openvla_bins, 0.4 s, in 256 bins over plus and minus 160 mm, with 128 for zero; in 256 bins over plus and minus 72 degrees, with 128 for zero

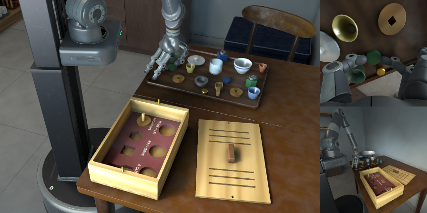R 55 -184 1660, 0 77 64, -81 37 -46, 33, tips 0 -30 157, 30 120 161, 0 27 158, -30 121 161. Base. Camera 936, 1 -77 -64

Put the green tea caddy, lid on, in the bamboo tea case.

129 119 120 128 128 128 30 128 132 126 128 121 133 128 125 126 128 121 133 128 128 128
